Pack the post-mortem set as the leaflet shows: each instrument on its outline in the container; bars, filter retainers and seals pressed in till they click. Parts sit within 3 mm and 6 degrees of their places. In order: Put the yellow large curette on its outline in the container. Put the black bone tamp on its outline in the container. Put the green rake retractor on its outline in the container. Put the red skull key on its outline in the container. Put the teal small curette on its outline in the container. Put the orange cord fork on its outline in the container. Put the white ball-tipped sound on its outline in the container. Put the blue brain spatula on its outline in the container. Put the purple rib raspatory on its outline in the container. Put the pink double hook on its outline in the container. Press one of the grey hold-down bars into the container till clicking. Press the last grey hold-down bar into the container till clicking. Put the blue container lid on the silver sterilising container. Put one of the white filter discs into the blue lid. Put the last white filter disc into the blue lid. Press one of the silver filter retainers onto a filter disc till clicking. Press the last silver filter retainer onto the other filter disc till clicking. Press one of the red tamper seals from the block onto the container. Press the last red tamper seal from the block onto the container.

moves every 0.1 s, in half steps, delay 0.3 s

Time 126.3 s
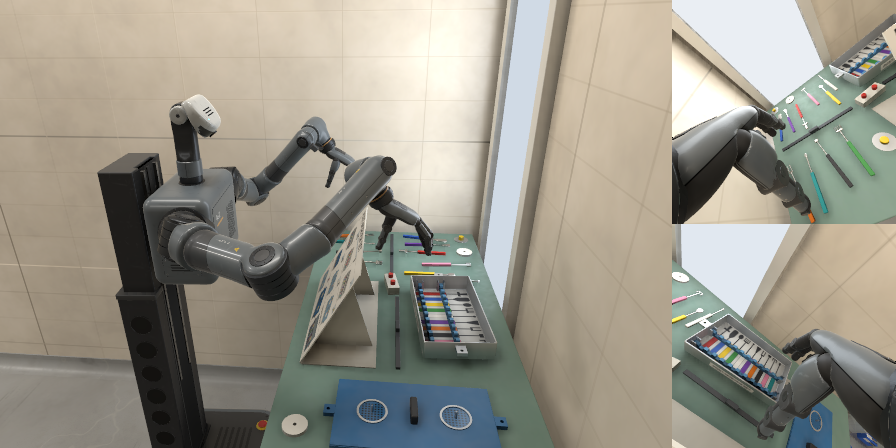C524 R538633524500600500600500497096t517487622i529606624m506607625r482607621e464613456 L503637655499600500400499503096t517513622i529394623m506393625r482393621e418651676

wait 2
Lr501511502
Lr504542495
Lr505563468
Lr504551450
Lr501523457
hold
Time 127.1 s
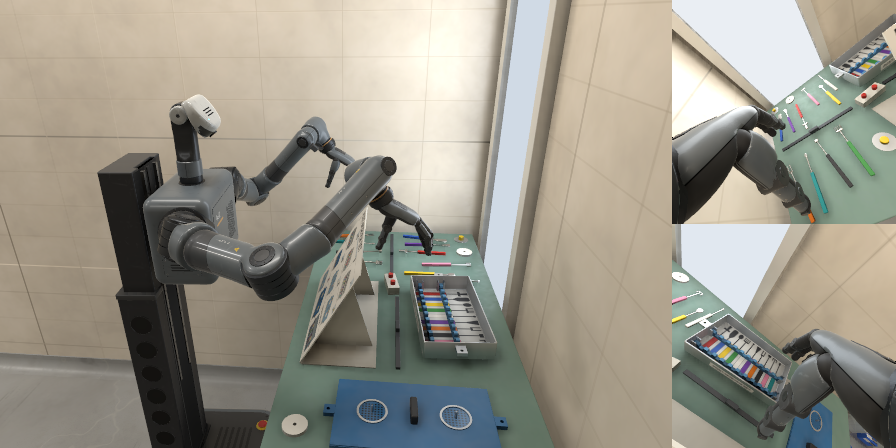C524 R538633524500600500600500497096t517487622i529606624m506607625r482607621e464613456 L503637655499600500400499503096t517513622i529394623m506393625r486437614e418651676

Lr500501493
Lr500500495
hold
Rr501490501
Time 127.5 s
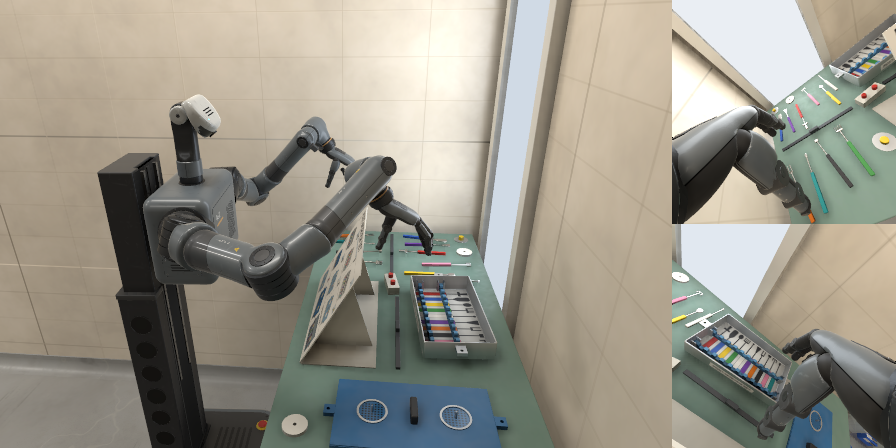C524 R538633524500600500600500497096t517487622i529606624m506607625r482607621e464613456 L503637655499600500400499503096t517513622i529394623m506393625r487461570e418651676

Rr504458495
Rr505437468
Rr504449449
Rr501477454
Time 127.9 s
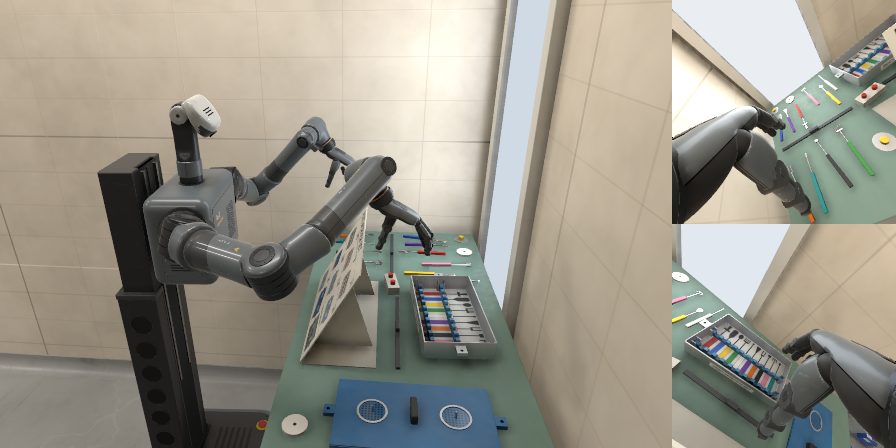C524 R538633524500600500600500497096t517487622i529606624m506607625r485577620e464613456 L503637655499600500400499503096t517513622i529394623m506393625r487460567e418651676

hold
hold
Rr500500497
R500496500 L500496500
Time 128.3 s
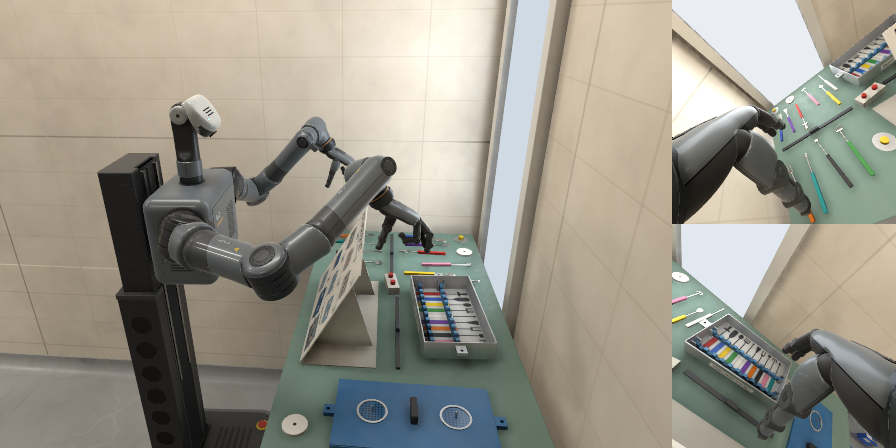C524 R538633524500600500600500497096t517487622i529606624m506607625r487540569e464613456 L503637655499600500400499503096t517513622i529394623m506393625r487460567e418651676

R500490500e500490500 L500490500e500490500
R500480500e500480500 L500480500e498480500
R498470500e500470500 L498470500e498470500
R498462500e500462500 L498462500e500464500
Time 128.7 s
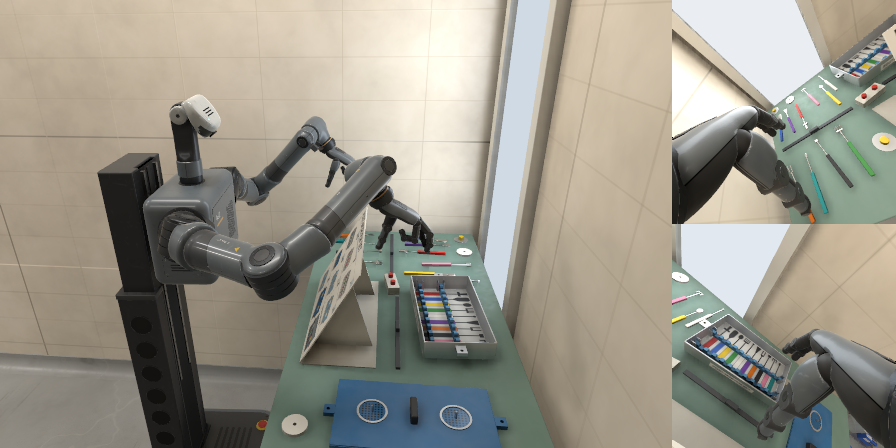C524 R538632524500600500600500497096t517487622i529606624m506607625r487540566e464612456 L503635655499600500400499503096t517513622i529394623m506393625r487460567e418650676

R500452500e500456500 L500452500e504456500
R500448500e500454502 L500448500e504452502
R500454500e500458500 L500454500e502456502
R500460498e500460500 L500460500e500460500
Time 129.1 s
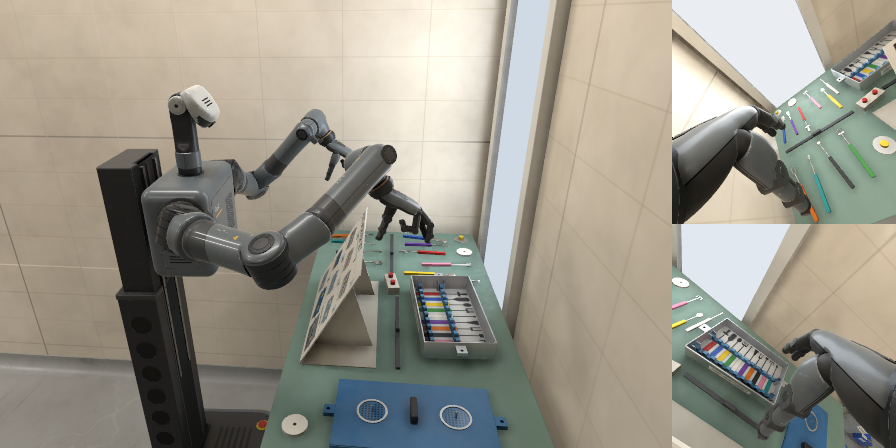C524 R538622524500600500600500497096t517487622i529606624m506607625r487540566e464604456 L503626655500600500400500503096t517513622i529394623m506393625r487460567e418642676

R500462498e500460500 L500460500e500460500
R500460500e500460500 L498460498e500460500
R500460500e500460500 L498460498e500462500
R500462500e500462500 L500462500e498462500
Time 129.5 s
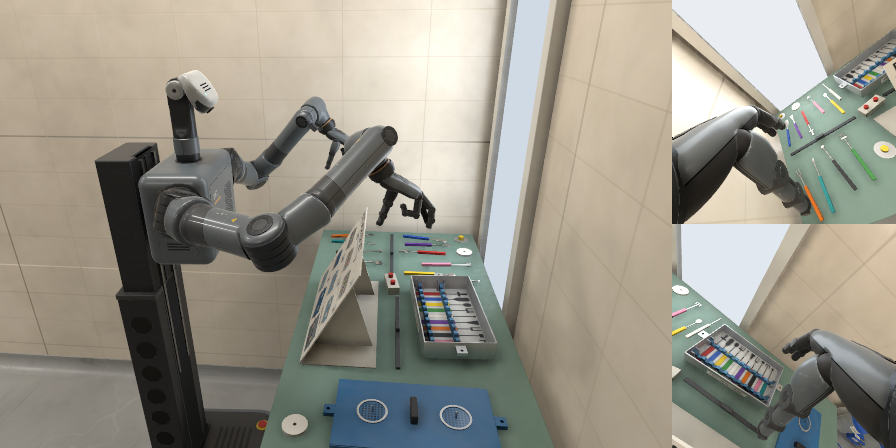C524 R538613524500600500600500497096t517487622i529606624m506607625r487540566e464595456 L503617655499600500400499503096t517513622i529394623m506393625r487460567e419633677

R500460500e500460500 L500460500e500460500
R498460500e500460500 L500462500e500462500
R498462500e500462500 L500462500e500462500
R500464500e500462500 L500464500e498462500
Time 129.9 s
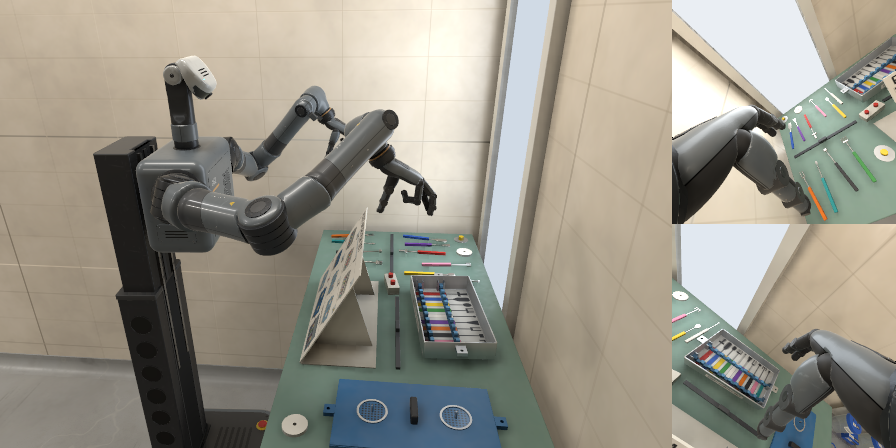C524 R538604524500600500600500497096t517487622i529606624m506607625r487540566e464586456 L503608654499600500400499503096t517513622i529394623m506393625r487460567e419624677

R500462500e500462500 L500460500e500462500
R500462500e500462500 L500462500e500462500
R500460500e500462500 L500460500e500462500
R500460500e500460500 L498460500e500460500
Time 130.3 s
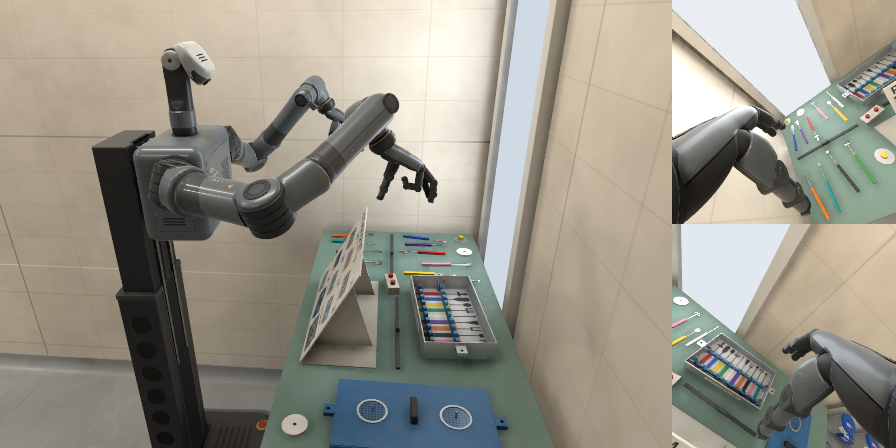C524 R538596524500600500600500497096t517487622i529606624m506607625r487540566e464578456 L503599655499600500400499503096t517513622i529394623m506393625r487460567e419616677

R500460500e500460500 L498460500e500462500
R498462500e500464500 L500464500e500464500
R500464500e500464500 L500464500e500464500
R500466500e500464500 L500466500e498464500
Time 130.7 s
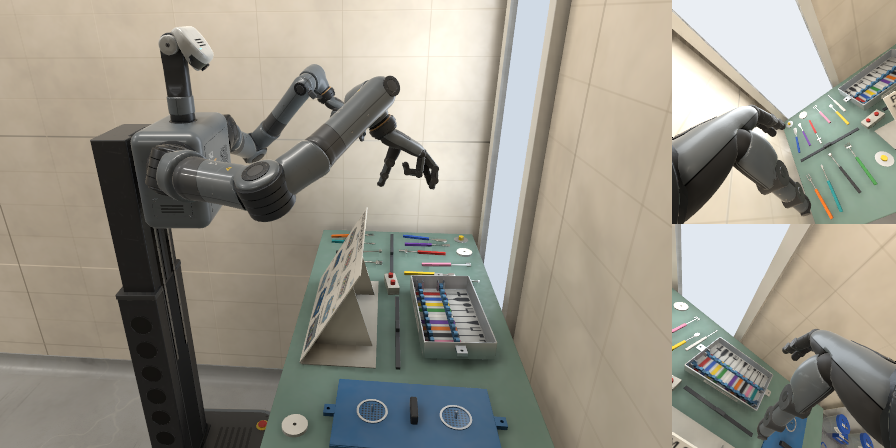C524 R538589524500600500600500497096t517487622i529606624m506607625r487540566e464569456 L503592655499600500400499503096t517513622i529394623m506393625r487460567e419607677

R500464500e500464500 L500464500e498464500
R500462500e500464500 L500464500e500462498
R500468500e498464498 L500468500e496464498
R498476498e498468496 L500476498e494470498
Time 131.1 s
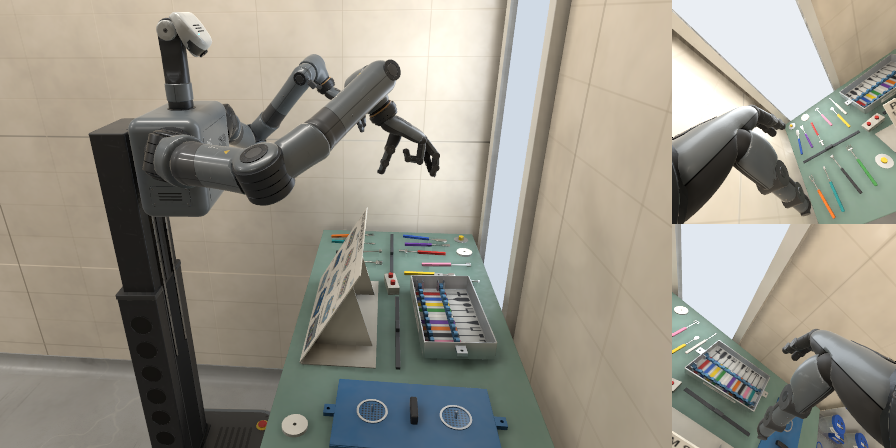C524 R538581524500600500600500497096t517487622i529606624m506607625r487540566e464561456 L503584655499600500400499503096t517513622i529394623m506393625r487460567e418599677

R498488498e498482498 L498486498e496484498
hold
hold
L502498502
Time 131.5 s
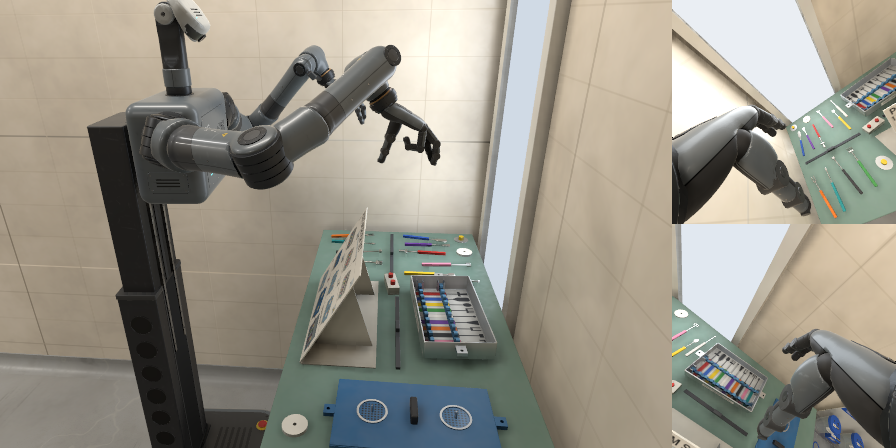C524 R538575524500600500600500497096t517487622i529606624m506607625r487540566e464555456 L503579654499600500400499503096t517513622i529394623m506393625r487460567e417593676

hold
hold
hold
R498498502504500500500
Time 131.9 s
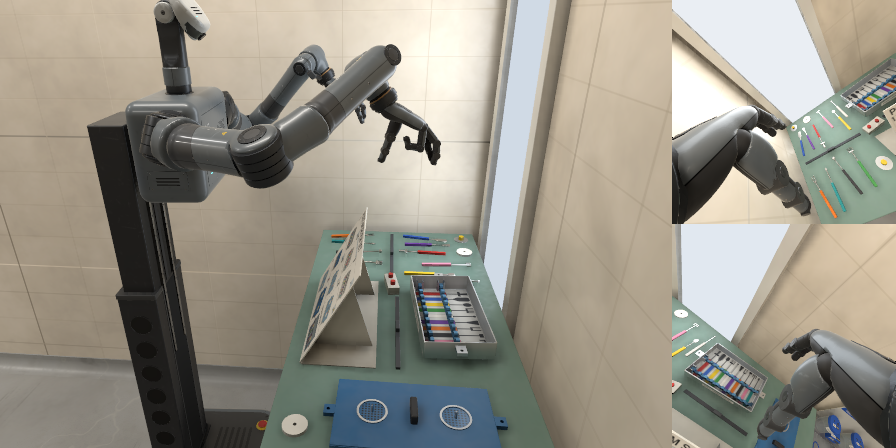C524 R538575524500600500600500497096t517487622i529606624m506607625r487540566e464555456 L503579655499600500400499503096t517513622i529394623m506393625r487460567e418593676

R496500508510502502500
R490502516516504504500e498498496
R486504522524506505500e494496492
R481504528532508507500e488496486
R475500535540510511500e488502486
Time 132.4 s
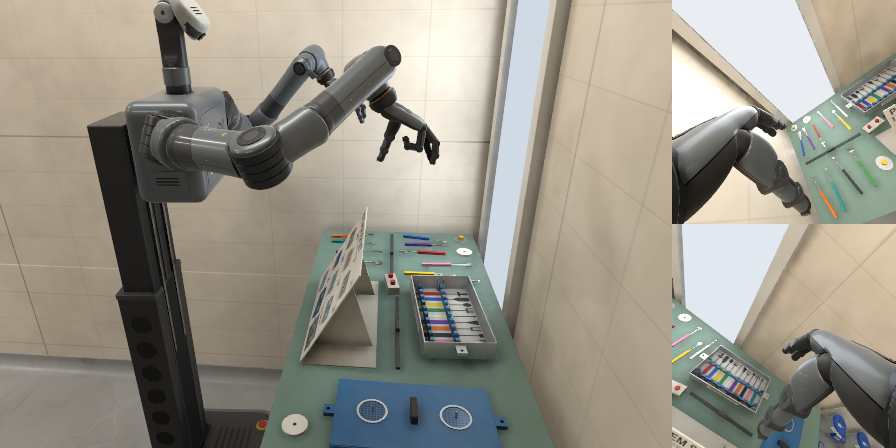C524 R537575526499600507600501495096t517487622i529606624m506607625r487540566e463555455 L503579655499600500400499503096t517513622i529394623m506393625r487460567e417593676

R473492539548514515500e486500484
R469490543554520521500e482498480
R467482543561524527500e475500475
R467470543569528533500e475500477
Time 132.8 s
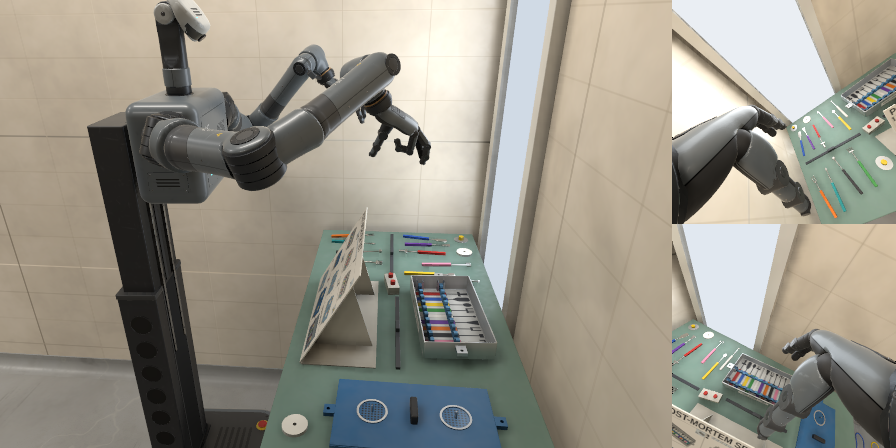C524 R531575536492591540598514488096t517487622i529606623m506607625r487540566e460555452 L503579655499600500400499503096t517513622i529394623m506393625r487460567e418593676

R467462539573532540500e473502477
R473452533577538548500e467500471
R482440522583544558500e465500471
R494434508585548566500e463494473
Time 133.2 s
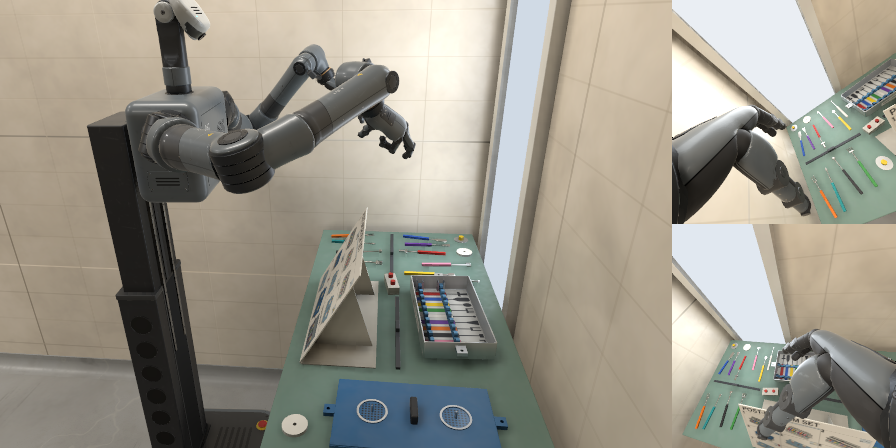C524 R524567547486555582586547482096t517487622i529606623m506607625r487540566e455555447 L503579655499600500400499503096t517513622i529394623m506393625r487460567e418593676

R508432490586552572500e461496473
R525434471588556580500e461498475
R539442453590556586500e459496475
R553458433594560592500e457494477
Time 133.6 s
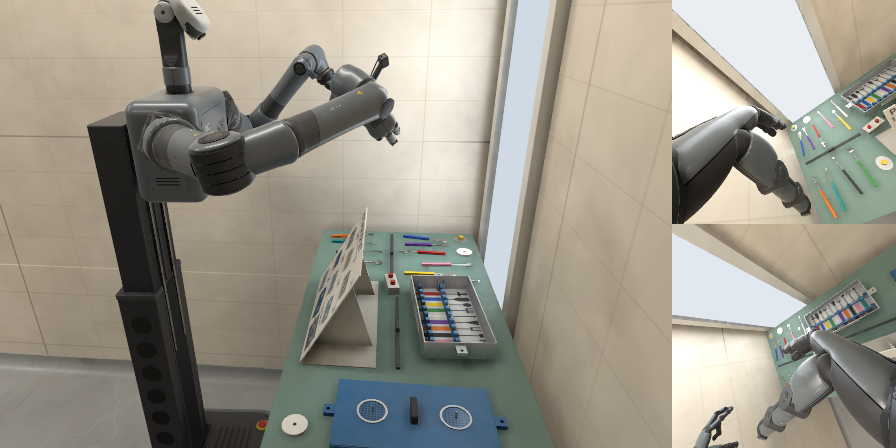C524 R524552548505500600552585497096t517487622i529606623m506607625r487540566e447554441 L503579655499600500400499503096t517513622i529394623m506393625r487460567e418593676

R562474413594562596500e458494479
R566498395594562598500e456492479
R563522383594564598500e458490483
R555546373594566596500e456486485
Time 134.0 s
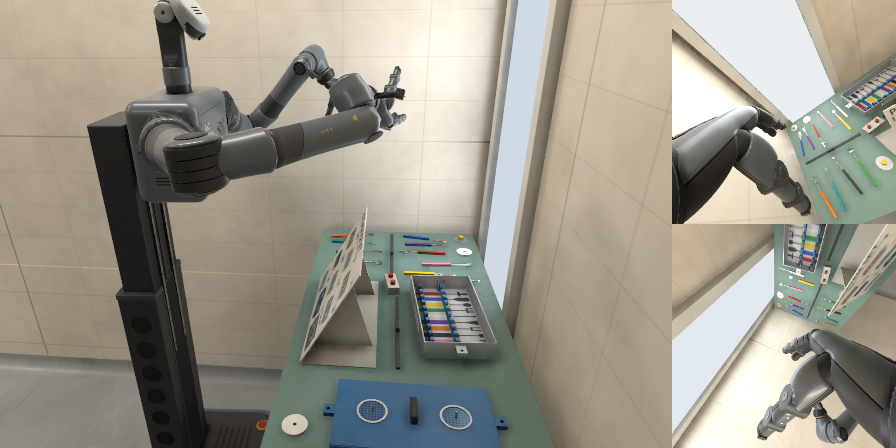C524 R537541533562461568500586550096t517487622i529606623m506607625r487540566e438552436 L503579655499600500400499503096t517513622i529394623m506393625r487460567e418593676

R543568369594568592500
R527586369592570588500
R509598374588572582500
R491604380584574576500
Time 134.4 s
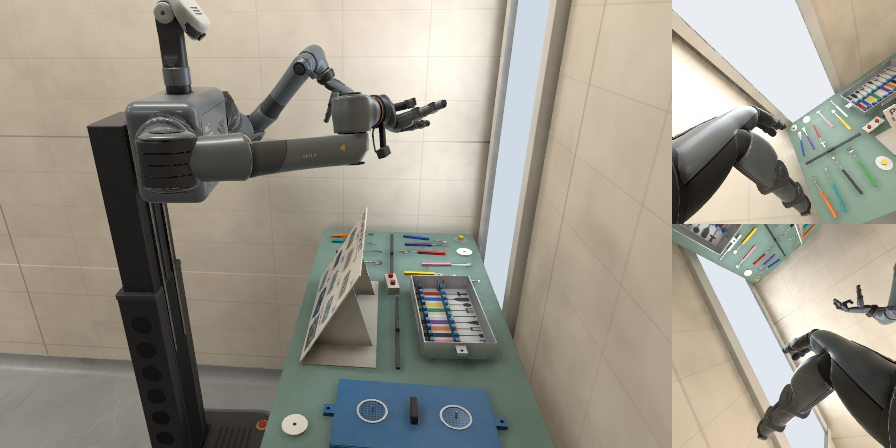C524 R550551504600496506495525597096t517487622i529606623m506607625r487540566e429550432 L503579655499600500400499503096t517513622i529394623m506393625r487460567e418593676

R474610391578572570500
R460610403571572564500
R448604413565572561500
R440594427557568553500
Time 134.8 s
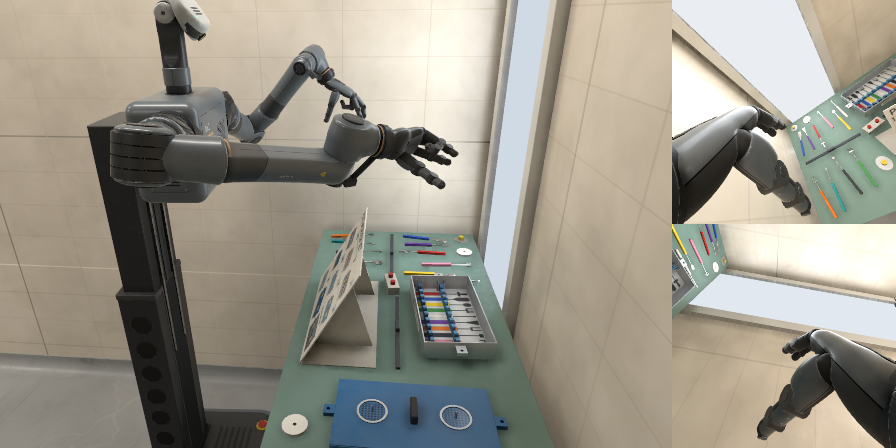C524 R547580473571565473556472578096t517487622i529606623m506607625r487540566e420547431 L503579655499600500400499503096t517513622i529394623m506393625r487460567e418593676

R437584439549564547500
R437572451541560541500
R439562459535552535500
R445552469527544529500
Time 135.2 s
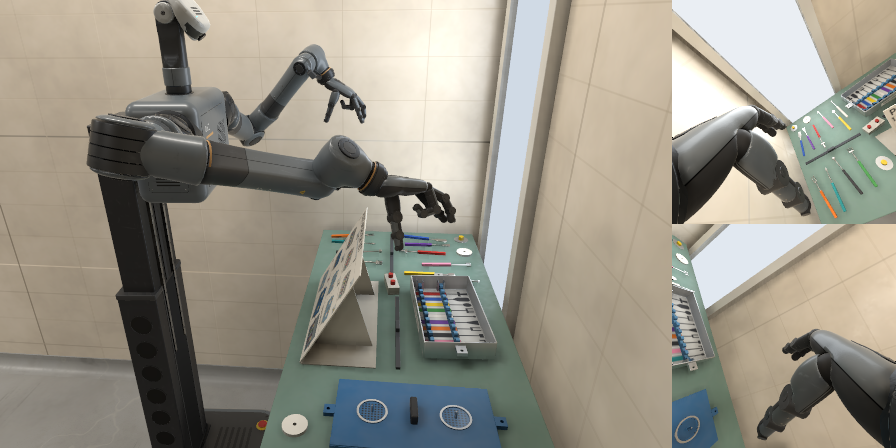C524 R534599460532593480591476534096t517487622i529606623m506607625r487540566e414543430 L503579655499600500400499503096t517513622i529394623m506393625r487460567e418593676

R453540477521536524500
R466528485514528518500
R478518490508518512500
R490508496504508506500
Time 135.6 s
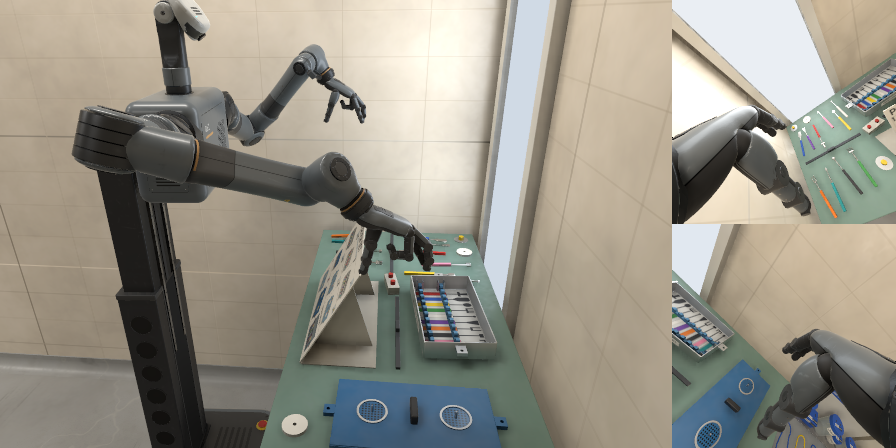C524 R520612453504600497600496494096t517487622i529606623m506607625r487540566e410541431 L503579655499600500400499503096t517513622i529394623m506393625r487460567e418593676

R496502498
hold
R500500500500500500500
hold
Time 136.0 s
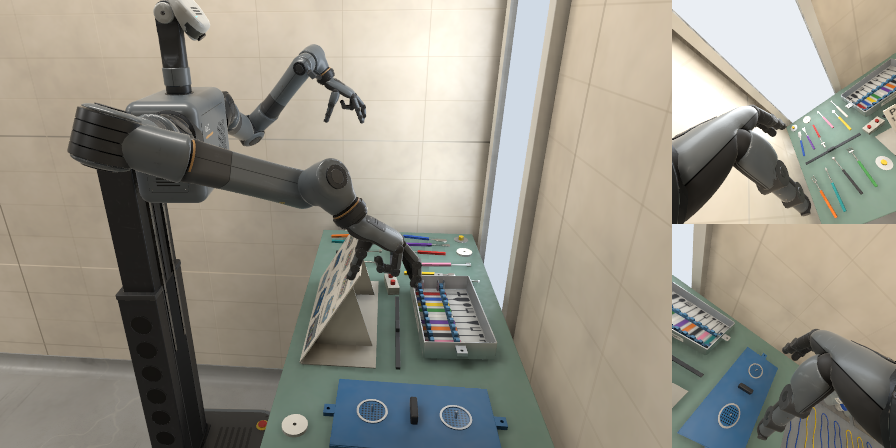C524 R518614452500600500599500488096t517487622i529606623m506607625r487540566e409540431 L503579655499600500400499503096t517513622i529394623m506393625r487460567e418593676

B502500497
B509500487
B521499469
L508502496 B532499452
R512508493 L515504491 B540498440
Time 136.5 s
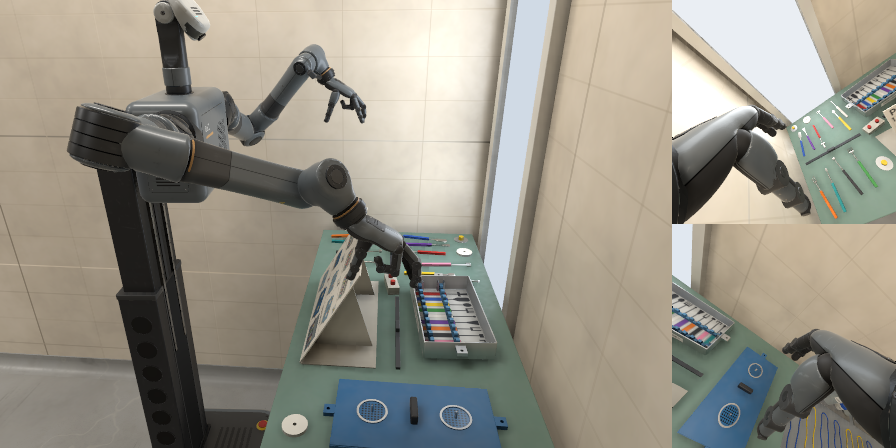C524 R517613450500600500599500487096t517487622i529606623m506607625r487540566e410540430 L505579653500600500400500504096t517513622i529394623m506393625r487460567e421593676

L517504490 B544497435
R503504493 B545497433
B542498441
B535498452
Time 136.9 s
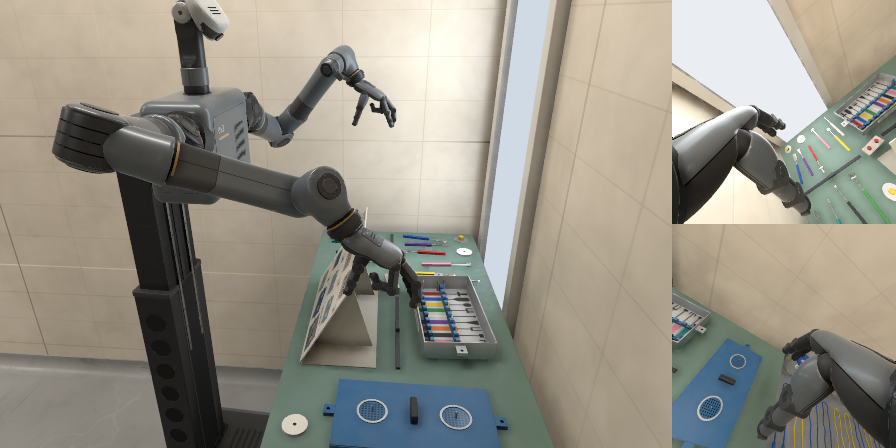C524 R515614428500600500595500470096t517487622i529606623m506607625r487540566e404540427 L537579630499600500402499521096t517513622i529394623m506393625r487460567e456593667

B524499465
R494494506 L492498507 B513499482
R495494508
R497494508 L491498510
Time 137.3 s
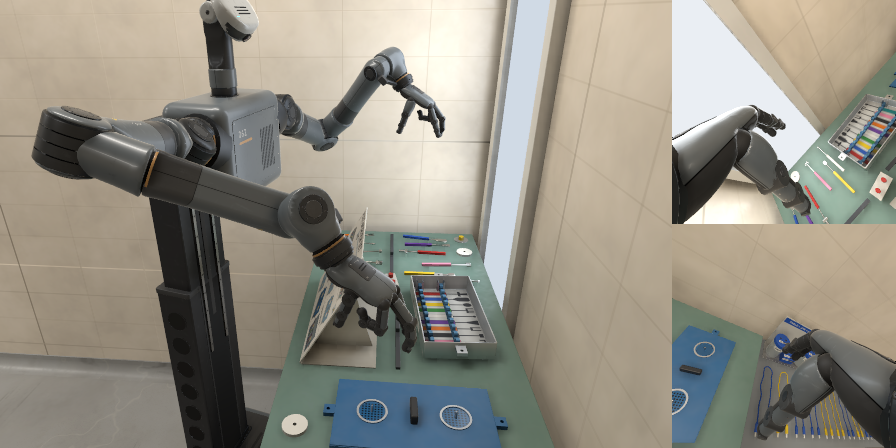C524 R508614406500600500589500455096t517487622i529606623m506607625r487540566e399540424 L563579601499600501407499537096t517513622i529394623m506393625r487460567e488593653

hold
hold
hold
L505504496t500499500m500501500 B500500500
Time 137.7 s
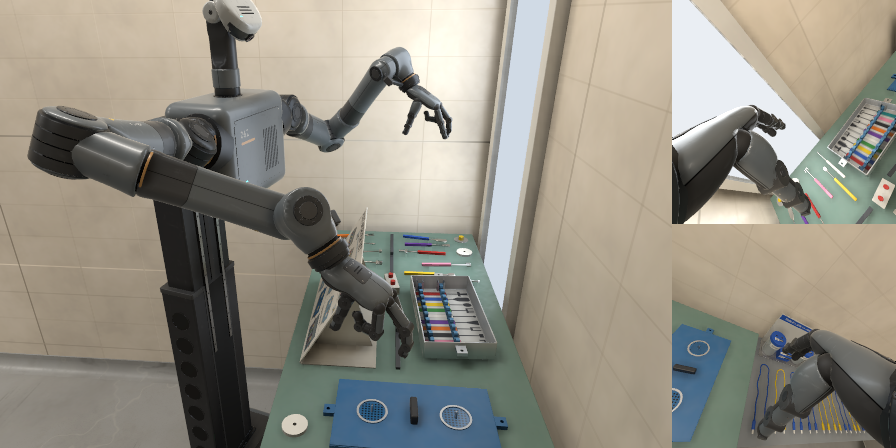C524 R508613407500600500589500455096t517487622i529606623m506607625r487540566e399540423 L562579604500600500407500536096t517513622i529394623m506393625r487460567e489593652

L502524499500504500500t500494502i499506501m500506500
L501550502500510500500t500489502i499511501m500512500
L501578504500522500500t500486501i499512501m500512500
L506598504500536500500t500489500i499512500m500512500
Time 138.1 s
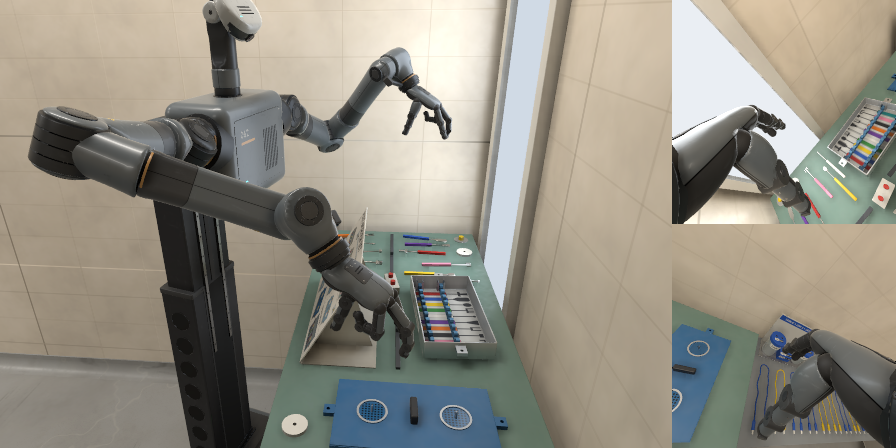C524 R509614407500600500589500455096t517487622i529606623m506607625r487540566e399540423 L563583603500600501408499538095t517510623i529398625m506397625r487460567e488594652

L507608502500546500500t500491499i499512500m500512500
L508612499500550500500t500489500i499511500m500512500
L506612500500552500500t500486500i499511500m500512500
L505610502500552500500t500487500i499511500m500512500
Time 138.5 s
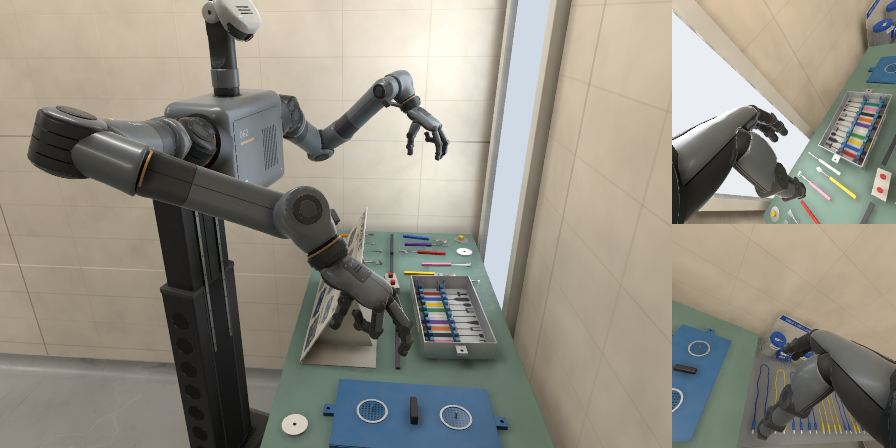C524 R509613407500600500589500455096t517487622i529606623m506607625r487540566e399540423 L564604604499600501422499563064t517495623i527414625m506413625r487460567e479603651

L505608502500554500500t500491500i500505500m500505500
L505608502499554498500t500498500i500504500m500505500
L507610502499552498500t500498500i500502500
L507614502500550500500t500493499i500506499m500505499r500499499
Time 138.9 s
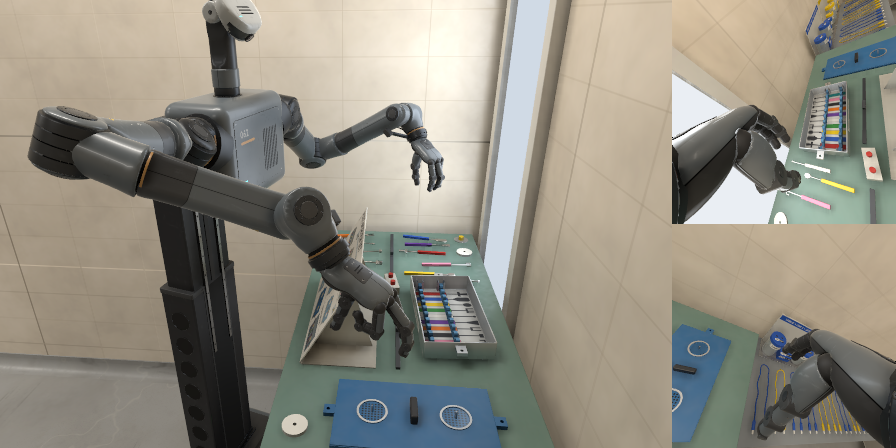C524 R508613407500600500589500455096t517487622i529606623m506607625r487540566e399540423 L565626604499600501449499586040t517481624i526425625m506425625r487460567e475607649

L505616502502548499500t500499500i500501500m500501500
L504618500501546497500
L504620500499542498500t500502500
L503620503500538500500m500499500r500500501
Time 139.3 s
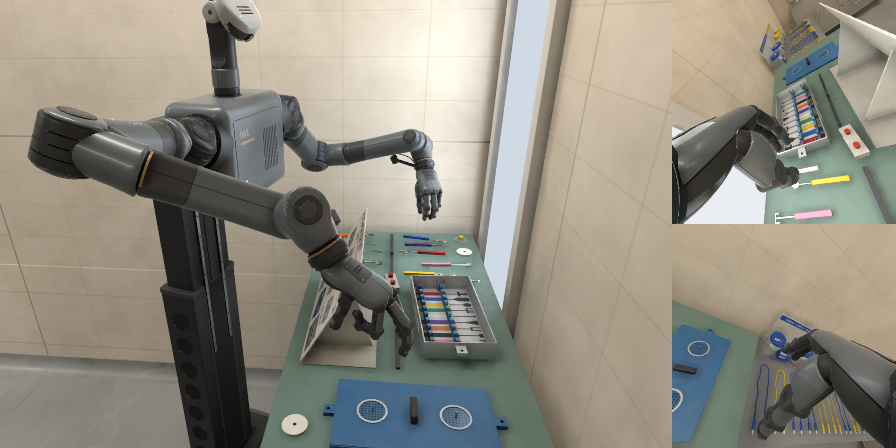C524 R509614407500600500589500455096t517487622i529606623m506607625r487540566e399540423 L566651604499600501485499599032t517477623i526429624m506429624r487459566e480609645

L503610503502528499500
L503600501501518497500
L500580500501510497500
L500560500
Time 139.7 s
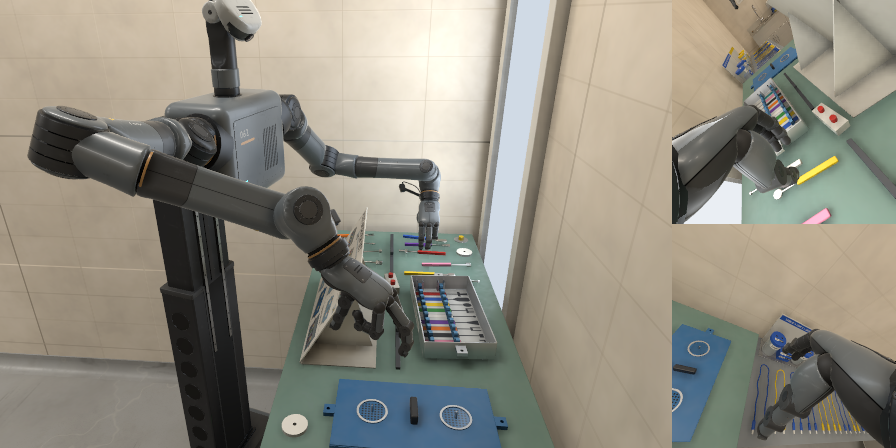C524 R509614407500600500589500455096t517487622i529606623m506607625r487540566e399540423 L567676604499600500512500599035t517479623i526427625m506427625r487459567e488612637

L501538502
L501522502
L500510500
L500504500
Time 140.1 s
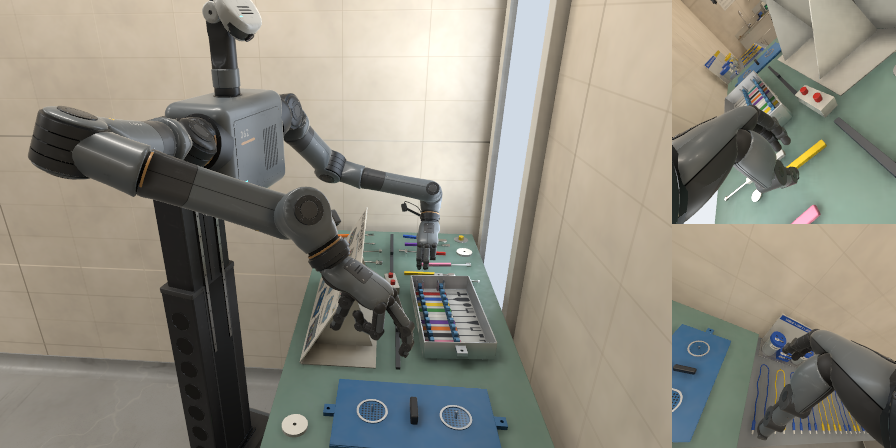C524 R509614407500600500589500455096t517487622i529606623m506607625r487540566e399540423 L567690604500600501517499599035t517479623i526427625m506427625r487459567e492614632

hold
hold
hold
Le503492507
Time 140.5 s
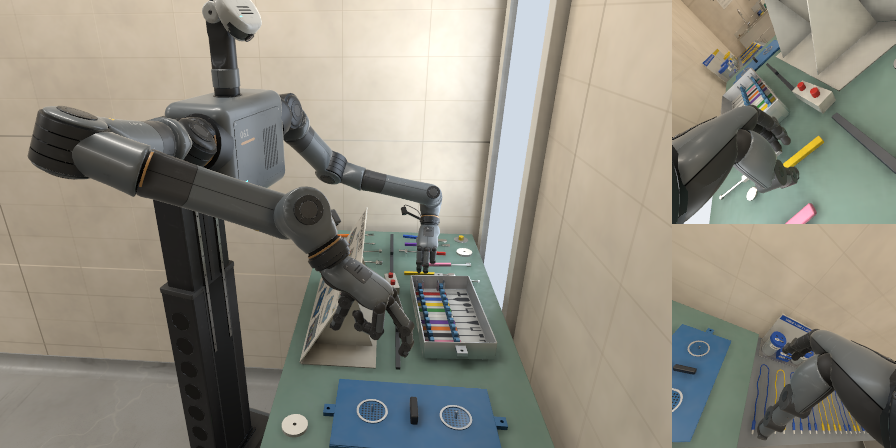C524 R509614407500600500589500455096t517487622i529606623m506607625r487540566e399540423 L567692604500600501517499599035t517479623i526427625m506427625r487459567e492615631

L499500498e510476522
Le516464532
Le521458533
L498500501498500501500e523456528
Le526454522
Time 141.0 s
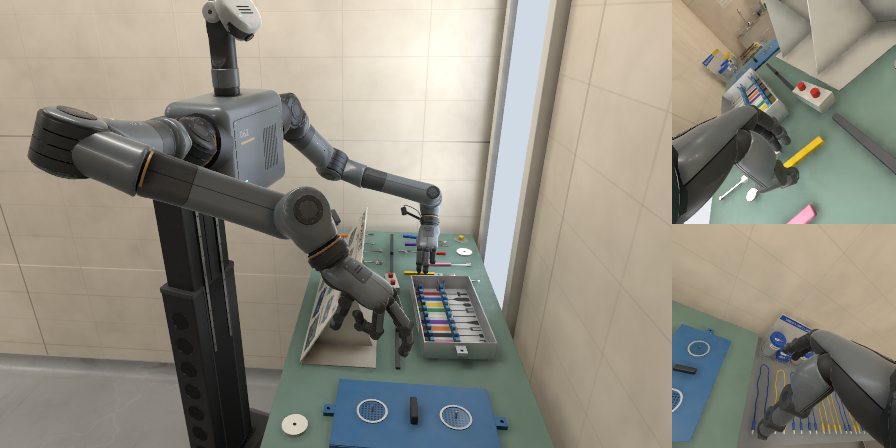C524 R509614407500600500589500455096t517487622i529606623m506607625r487540566e399540423 L567692604500600501517499599035t517479623i526427625m506427625r487459567e494610635

L498500501e526456518
Le526458514
Le529458508
L498500501e529460504
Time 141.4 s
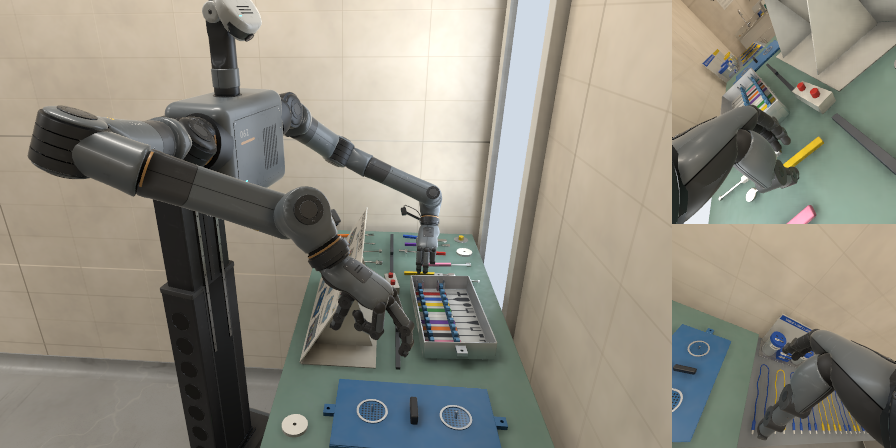C524 R509614407500600500589500455096t517487622i529606623m506607625r487540566e399540423 L567692604500600501517499599035t517479623i526427625m506427625r487459567e499600640

L498500501501500502500e527462498
Le524470495
hold
hold
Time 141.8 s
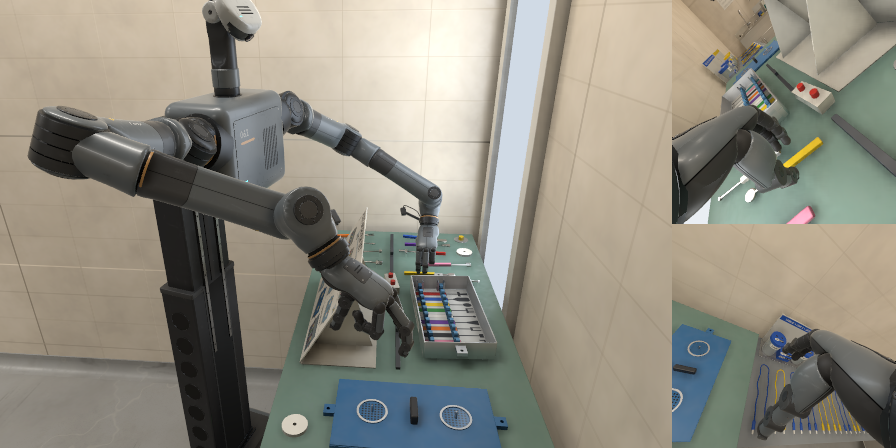C524 R509613407500600500589500455096t517487622i529606623m506607625r487540566e399540423 L567692604500600501517499599035t517479623i526427625m506427625r487459567e505592641

L500500500
hold
L500500500i500501500
L499506498499500498500t500495500i499506500m500505500
L499516498
L497522499i499506500m500505500
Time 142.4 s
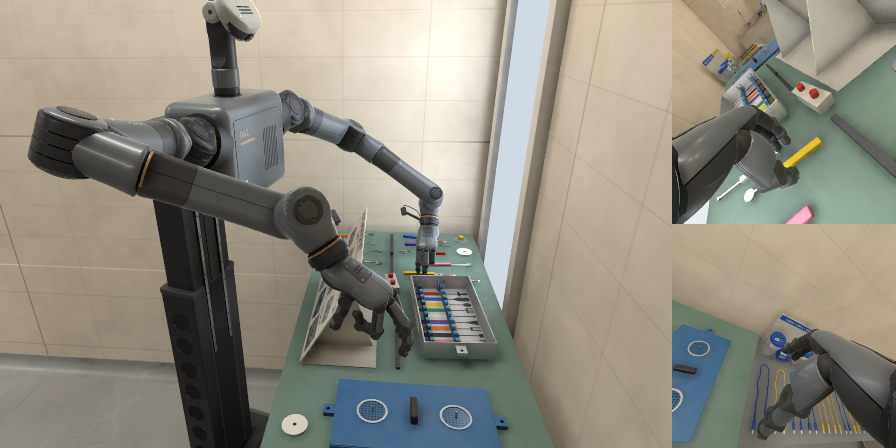C524 R509614407500600500589500455096t517487622i529606623m506607625r487540566e399540423 L567692604500600501517499599035t517479623i526427625m506427625r487459567e507590641

L499522498t500497500i499506500m500505500
L500516500t500497500i499506500m500505500
L500510500t500497500i499506500m500505500
Lt500497500i499506499m500505500
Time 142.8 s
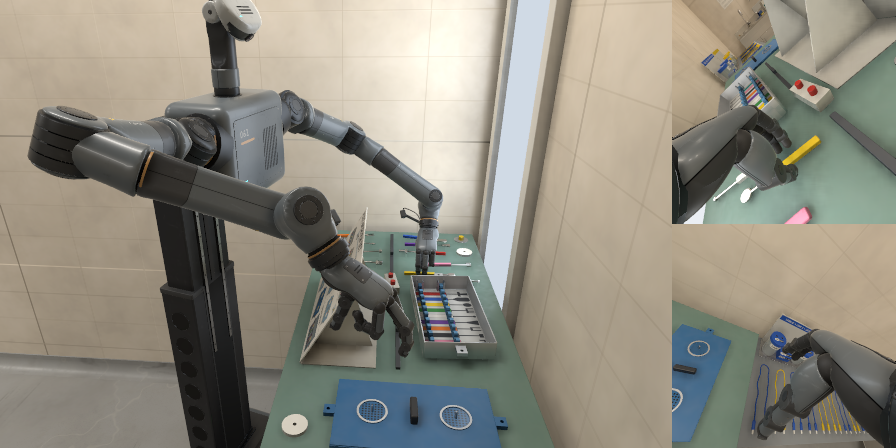C524 R509614407500600500589500455096t517487622i529606623m506607625r487540566e399540423 L566695604500600501517499599025t517474623i525434625m506432625r487459567e507593639

L499506503t500496500m500505500
Lt500496500i500503500m500505500
L501504502t500496500m500504500
L500502500t500496500
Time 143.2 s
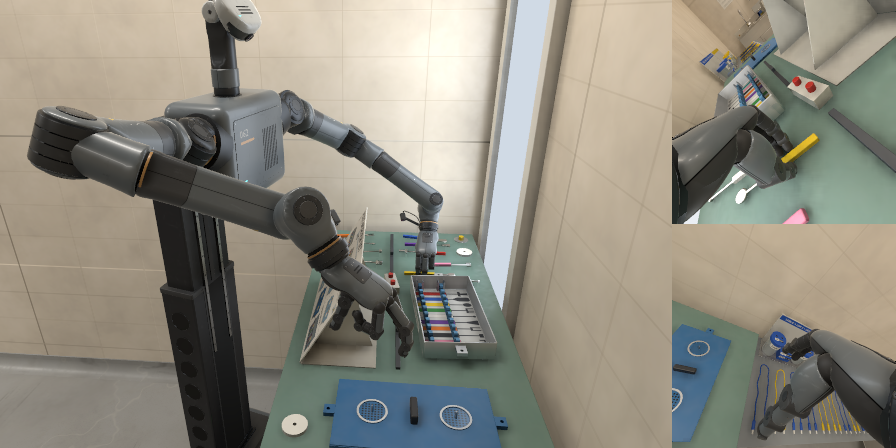C524 R508614407500600500589500455096t517487622i529606623m506607625r487540566e399540423 L566697604500600500517500599015t517471623i525441625m506439625r487459567e507594638

Lt500496499i500502499m500502499r500500499
L500498500t501489496i500506497m500505497r500500497
L500494500t501483494i499509496m500508496
L500484500r500500497
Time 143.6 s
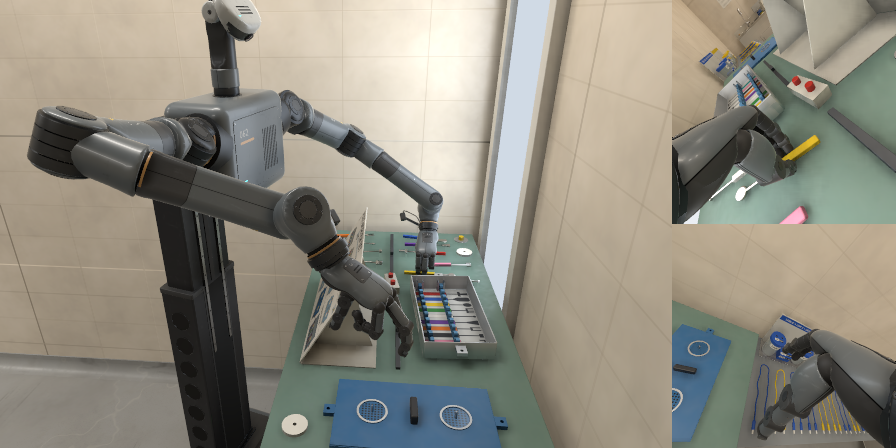C524 R508614407500600500589500455096t517487622i529606623m506607625r487540566e399540423 L567697604500600501517499599009t517469624i524443625m506443625r487459567e507593638

L498472501t502484495i499509497r500500497
L498470501r500500497
L498476501r500500497
L499484498498500501500
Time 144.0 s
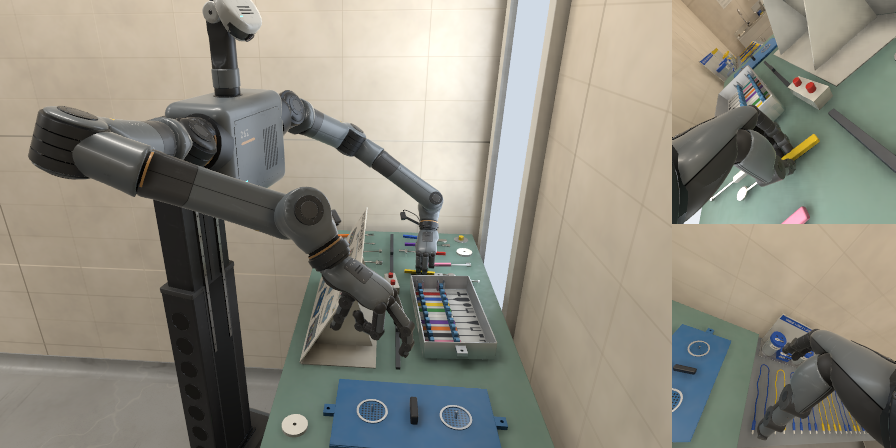C524 R509614407500600500589500455096t517487622i529606623m506607625r487540566e399540423 L567694604500600501517499599007t517467623i524444624m506444624r487459563e506591640

L502492499r500500497
hold
hold
Lr500499498
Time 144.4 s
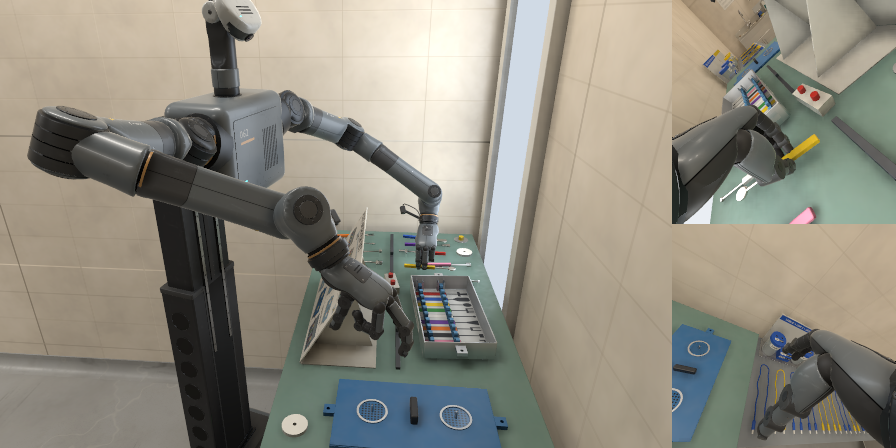C524 R508613407500600500589500455096t517487622i529606623m506607625r487540566e399540423 L566690604500600500517500599007t517467623i524444624m506444624r487459560e506589642

hold
hold
L500488496
L499470487e502474512
L500458466
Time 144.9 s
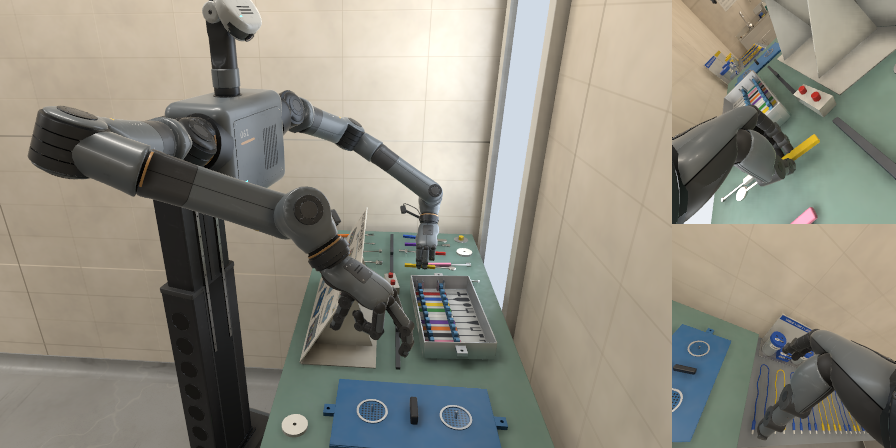C524 R509614407500600500589500455096t517487622i529606623m506607625r487540566e399540423 L567690604500600500517500599007t517467623i524444624m506444624r487458557e506589642

L501454440500496500500
L503460418500494500500
L503470405499494498500
L503480401499494498500
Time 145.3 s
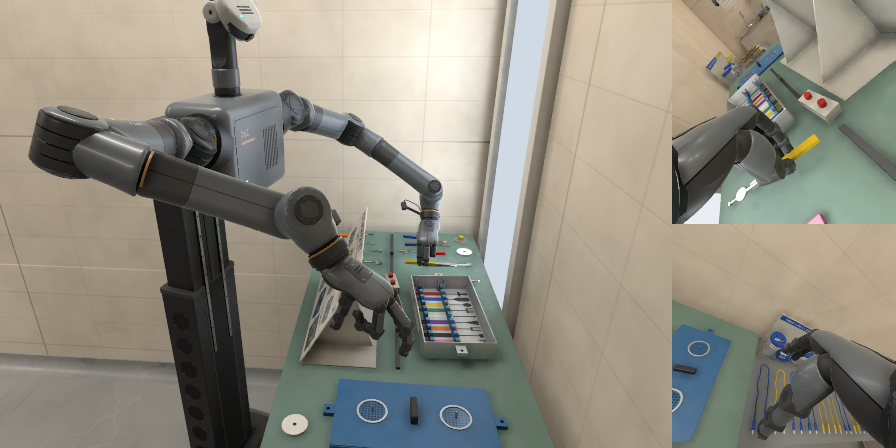C524 R509613407500600500589500455096t517487622i529606623m506607625r487540566e399540423 L567684599500600500517500599007t517467623i524444624m506444624r487458557e506584644

L502490399498492501500e525504471
L504496402498494501500
L505504411499494498500
L502510426
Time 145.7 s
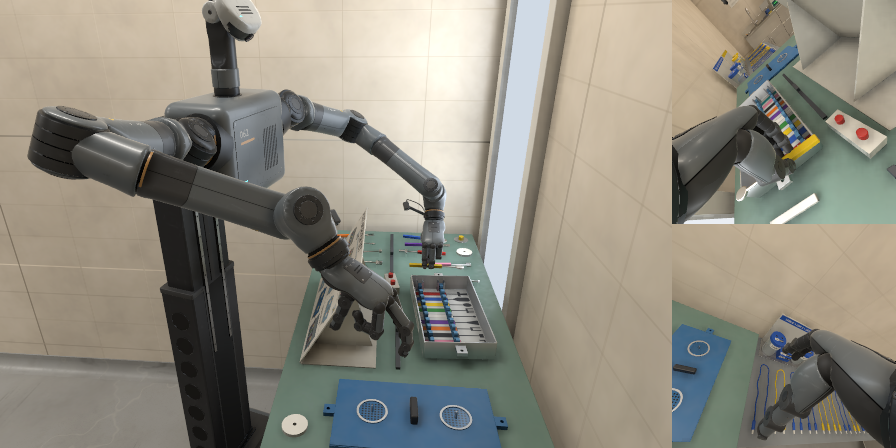C524 R509614407500600500589500455096t517487622i529606623m506607625r487540566e399540423 L568678578501600500511500599007t517467623i524444624m506444624r487458557e510583640

L500512444
L500512466
L502510482
L502508493
